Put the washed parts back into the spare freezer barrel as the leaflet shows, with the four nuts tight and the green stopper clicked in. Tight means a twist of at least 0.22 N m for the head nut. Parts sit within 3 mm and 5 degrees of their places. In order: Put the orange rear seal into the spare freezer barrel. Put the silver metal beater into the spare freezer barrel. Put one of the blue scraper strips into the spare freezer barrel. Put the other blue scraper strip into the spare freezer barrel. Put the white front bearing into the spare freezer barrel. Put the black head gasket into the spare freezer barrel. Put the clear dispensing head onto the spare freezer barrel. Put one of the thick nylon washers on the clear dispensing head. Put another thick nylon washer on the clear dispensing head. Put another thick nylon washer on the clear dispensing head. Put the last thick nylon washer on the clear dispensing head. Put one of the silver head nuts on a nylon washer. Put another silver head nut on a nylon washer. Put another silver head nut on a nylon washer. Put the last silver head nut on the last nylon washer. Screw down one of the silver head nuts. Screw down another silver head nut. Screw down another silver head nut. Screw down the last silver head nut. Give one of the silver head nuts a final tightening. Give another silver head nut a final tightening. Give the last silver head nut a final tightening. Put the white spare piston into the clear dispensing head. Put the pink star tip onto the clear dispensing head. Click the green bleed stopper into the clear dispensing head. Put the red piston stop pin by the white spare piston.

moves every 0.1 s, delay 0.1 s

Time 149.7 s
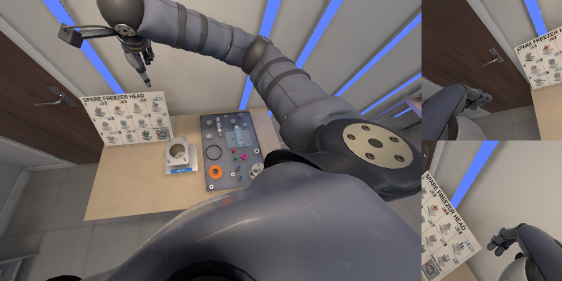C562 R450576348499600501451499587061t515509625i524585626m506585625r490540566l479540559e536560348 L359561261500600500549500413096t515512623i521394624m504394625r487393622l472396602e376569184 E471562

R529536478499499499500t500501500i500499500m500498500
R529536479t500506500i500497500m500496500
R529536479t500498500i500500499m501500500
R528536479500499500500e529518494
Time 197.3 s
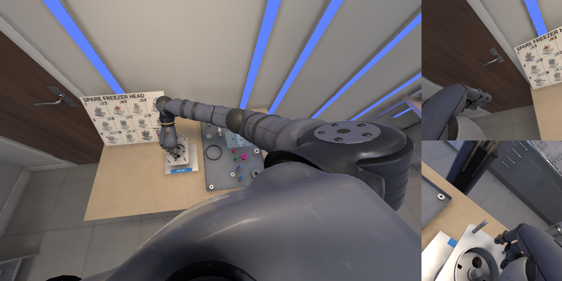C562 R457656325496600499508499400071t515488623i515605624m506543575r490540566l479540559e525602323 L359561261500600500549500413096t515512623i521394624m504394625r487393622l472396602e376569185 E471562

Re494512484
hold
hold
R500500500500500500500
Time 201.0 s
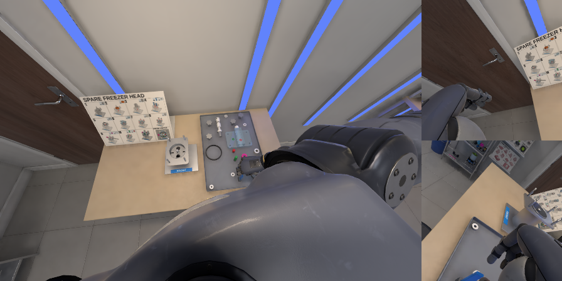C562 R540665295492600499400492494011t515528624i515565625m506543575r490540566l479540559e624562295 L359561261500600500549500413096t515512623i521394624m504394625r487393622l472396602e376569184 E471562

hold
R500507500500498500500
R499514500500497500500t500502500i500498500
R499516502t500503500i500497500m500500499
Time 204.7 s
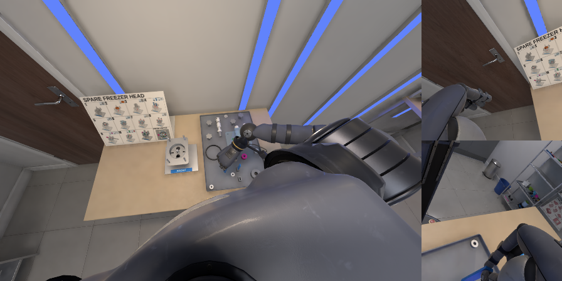C562 R518668304495600494432492427000t515538624i516554625m506545563r490543556l478542551e604594304 L359561261500600500549500413096t515512623i521394624m504394625r487393622l472396602e376569184 E471562

R499504500500496500500
hold
hold
R500495500
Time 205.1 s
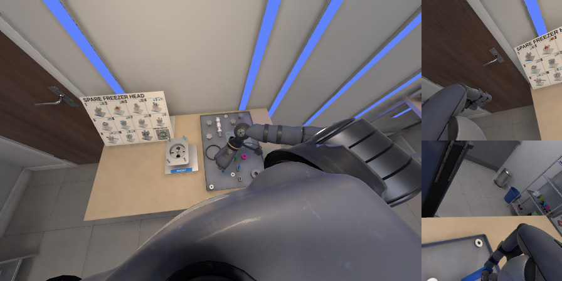C562 R517669304495600494435492424000t515538624i516554625m506545563r490543556l478542551e602595304 L359561261500600500549500413096t515512623i521394624m504394625r487393622l472396602e376569185 E471562

R500489500
R500484500
R500481501
R495475502500495500500
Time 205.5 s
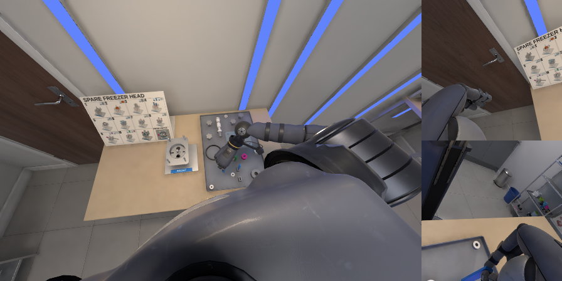C562 R517664304495600494435492425000t515538624i516554625m506545563r490543556l478542551e604592306 L359561261500600500549500413096t515512623i521394624m504394625r487393622l472396602e376569185 E471562

R489469504500490500500
R478468509499487499500
R468470513499485499500
R462473515500484500500
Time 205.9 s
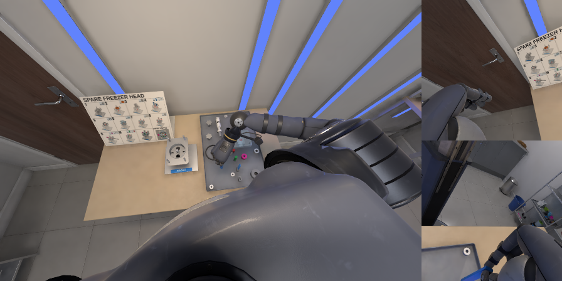C562 R508649308496600493450492414000t515538624i516554625m506545563r490543556l478542551e594596314 L359561261500600500549500413096t515512623i521394624m504394625r487393622l472396602e376569185 E471562

R460478516500484500500
R458481517500484500500
R457484517500485500500
R457487517500485500500
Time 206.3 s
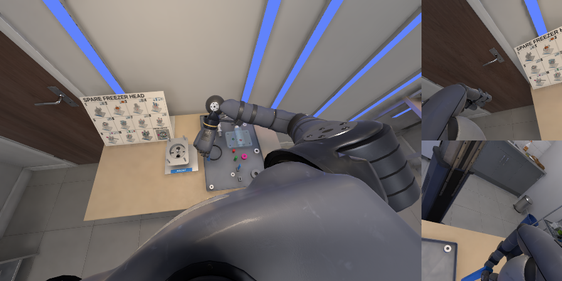C562 R492641314498600492470492405000t515538624i516554625m506545563r490543556l478542551e569601324 L359561261500600500549500413096t515512623i521394624m504394625r487393622l472396602e376569185 E471562

R456489517500484500500
R455491518501484500500
R457496517501485500500e443482517
R464506514500487500500e453482512
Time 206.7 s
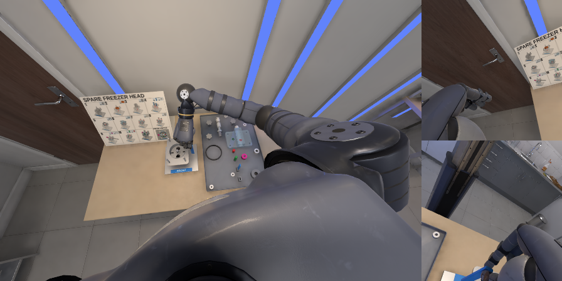C562 R473637321500600492493492401000t515538624i516554625m506545563r490543556l478542551e543597332 L359561261500600500549500413096t515512623i521394624m504394625r487393622l472396602e376569184 E471562

R474515511500490500500
R487521506501495501500
R497521502
R501513499
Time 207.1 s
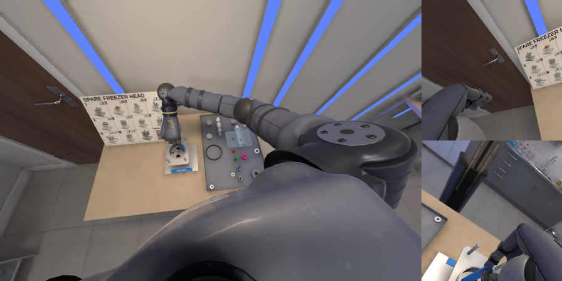C562 R464644325501600492505492400000t515538624i516554625m506545563r490543556l478542551e533595332 L359561261500600500549500413096t515512623i521394624m504394625r487393622l472396602e376569185 E471562

R501504500500500500500
hold
hold
R502500500502503500500
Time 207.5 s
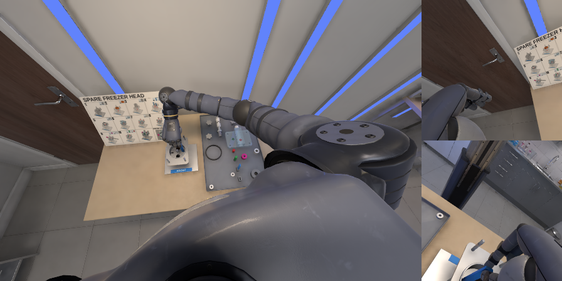C562 R464646325501600492505492400000t515538624i516554625m506545563r490543556l478542551e532595331 L359560261500600500549500413096t515512623i521394624m504394625r487393622l472396602e376569185 E471562

R505501500502505500500
hold
R502500500
hold
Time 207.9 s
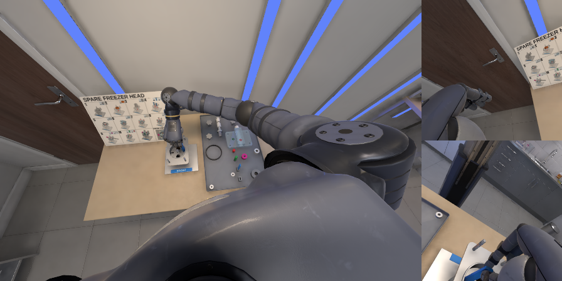C562 R465646325500600494501494400000t515538624i516554625m506545563r490543556l478542551e534596331 L359560261500600500549500413096t515512623i521394624m504394625r487393622l472396602e376569185 E471562

hold
hold
R500501500500501501500
R500502501500502501500
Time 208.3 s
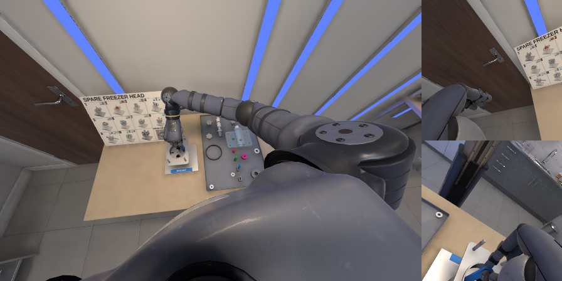C562 R465646326500600493500493400000t515538624i516554625m506545563r490543556l478542551e535596331 L359561261500600500549500413096t515512623i521394624m504394625r487393622l472396602e376569185 E471562

R500503501
R500504500500501500500
R500504499
R500504500
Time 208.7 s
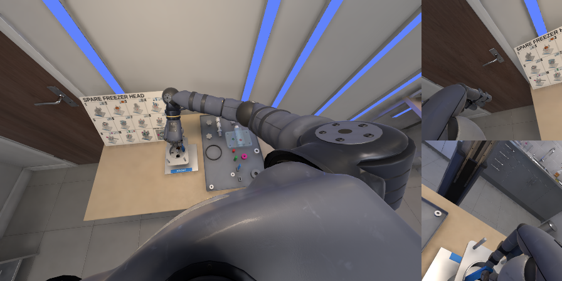C562 R465648326500600493499493400000t515538624i516554625m506545563r490543556l478542551e535597331 L359560261500600500549500413096t515512623i521394624m504394625r487393622l472396602e376569184 E471562

R500504500
R500505500
R500505500
R500504500
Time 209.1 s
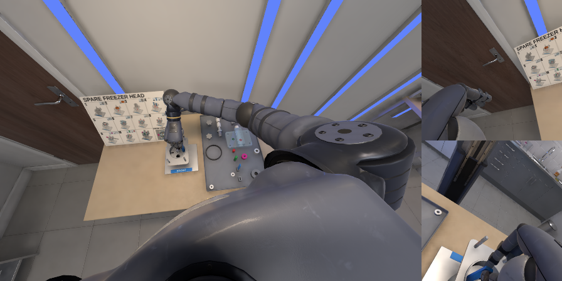C562 R465650326500600493499493400000t515538624i516554625m506545563r490543556l478542551e535597330 L359560261500600500549500413096t515512623i521394624m504394625r487393622l472396602e376569185 E471562

hold
hold
hold
R501507500
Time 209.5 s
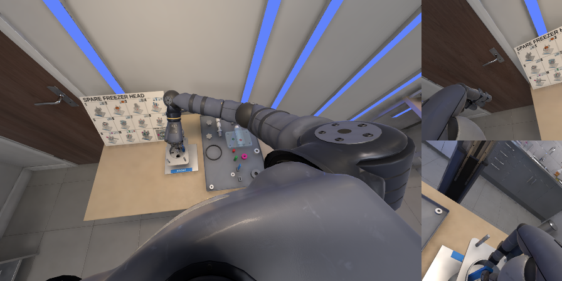C562 R465651326500600493499493400000t515538624i516554625m506545563r490543556l478542551e535597330 L359560261500600500549500413096t515512623i521394624m504394625r487393622l472396602e376569185 E471562

R501513500
R500516499
R500516500
R500513500
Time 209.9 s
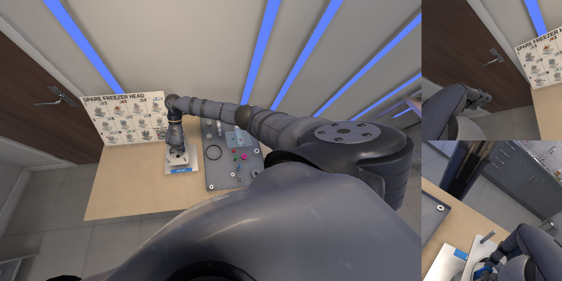C562 R465657326500600493499493400000t515538624i516554625m506545563r490543556l478542551e534599329 L359560261500600500549500413096t515512623i521394624m504394625r487393622l472396602e376569185 E471562

R500510500
R500507500t502509497i501493498
R500505500
R500503500
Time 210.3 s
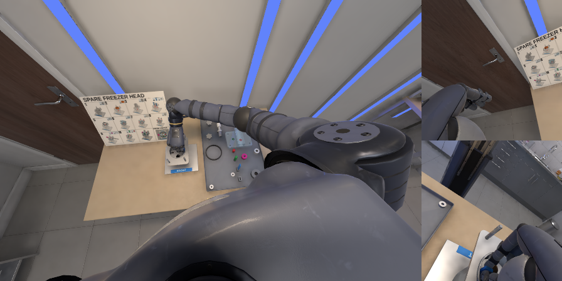C562 R465661326500600493499493400000t515539624i516554626m506545563r490543556l478542551e533600328 L359560261500600500549500413096t515512623i521394624m504394625r487393622l472396602e376569185 E471562

hold
hold
hold
Rt501504499i501496499
Rt499500500i500499500
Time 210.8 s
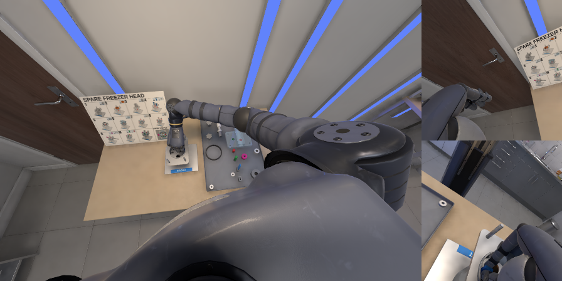C562 R465661326500600493499493400000t515539624i516554626m506545563r490543556l478542551e533600328 L359560261500600500549500413096t515512623i521394624m504394625r487393622l472396602e376569185 E471562

Rt500498500i500501500
Rt500497500i499503500
Rt500497500i499504500
Rt500495500i499507500m500500502r500499502l500499501
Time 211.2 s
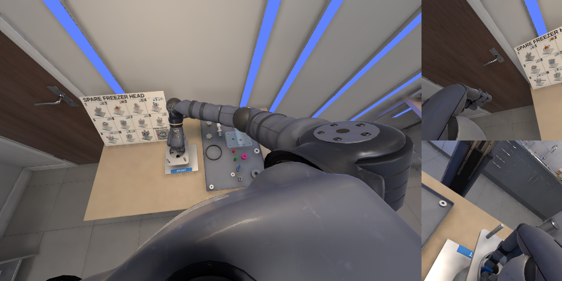C562 R465661326500600493499493400000t515536624i516557626m506545563r490543556l478542551e533600328 L359560261500600500549500413096t515512623i521394624m504394625r487393622l472396602e376569185 E471562

Rt500495500m500498506r500496503l500498505
Rt501494500m500499504r500499505l500499504
Rm500499507r500499504l501498504
Rt501495501m500500505r500500507l501499504
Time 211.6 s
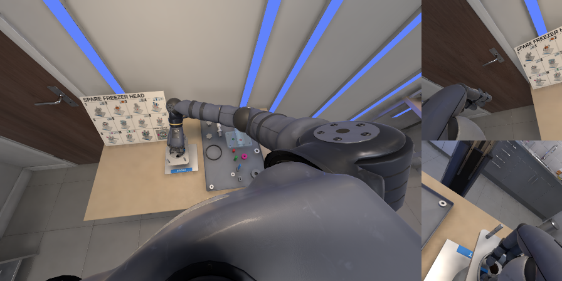C562 R465661326500600493499493400005t514532623i515562626m507544570r490541561l478539555e533600328 L359561261500600500549500413096t515512623i521394624m504394625r487393622l472396602e376569185 E471562

Rt501495501i500500499m500500505r500499505l501499504
Rt501495501r500500504
Rt501495501m500500502
Rl500500501
Rt502495501
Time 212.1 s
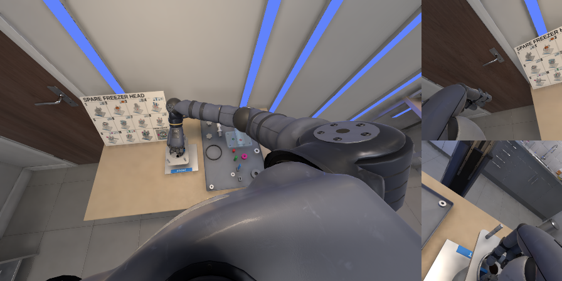C562 R464661326500600493499493400006t514531624i515562625m507544574r490540566l479539559e533600328 L359561261500600500549500413096t515512623i521394624m504394625r487393622l472396602e376569185 E471562

hold
Rt502495501e499508492
Rt502494502e497514485
Re495514483
Rt503495502e494513484
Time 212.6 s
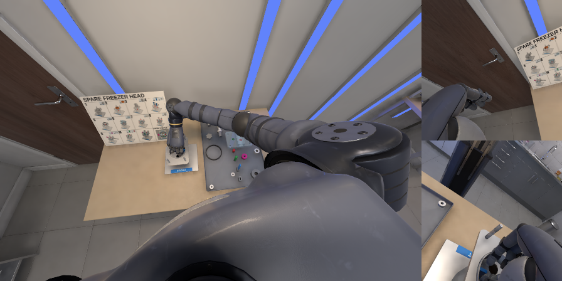C562 R464661326499600493499493400007t514530624i515562625m507544574r490540566l479539560e531604323 L359561261500600500549500413096t515512623i521394624m504394625r487393622l472396602e376569185 E471562

Re494512484
Re495509488
hold
Rt504496500
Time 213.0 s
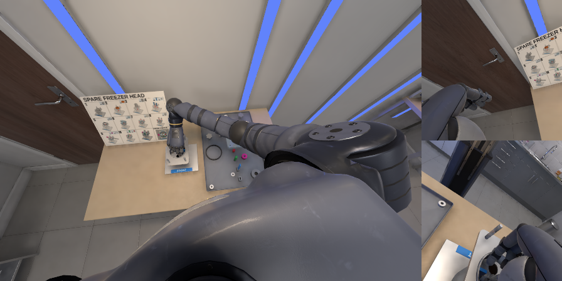C562 R464661326499600493499493400008t514530625i515562625m507544574r490541566l479539560e529608318 L359561261500600500549500413096t515512623i521394624m504394625r487393622l472396602e376569185 E471562

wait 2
R502499501t505493500i500502500
R505491501500503500500t505492501i500503501e510499504
R511483500500507500500t505492501e522499508
R524485497500514500500t505493501i500502500e543502507
